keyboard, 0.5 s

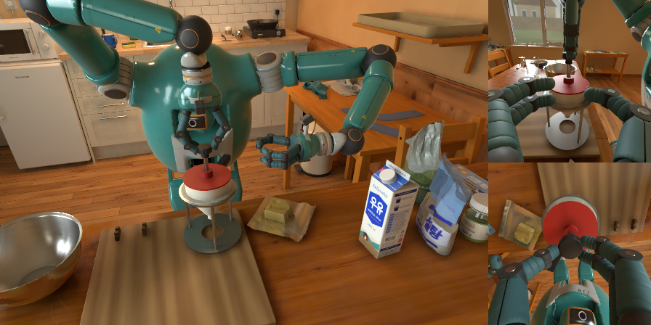R -99 328 650, 0 100 0, -99 0 -17, 24, tips 0 -22 144, 12 21 145, -12 18 145. L 24 359 674, -98 -1 -19, -19 2 98, 34, tips 0 27 130, 12 -25 131, -12 -25 131. Base. Camera 609, -1 50 87, 100 3 0

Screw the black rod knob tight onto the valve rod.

R> a2 r27 z32 thumb 0 -16 2 index 0 14 1 middle 0 18 1
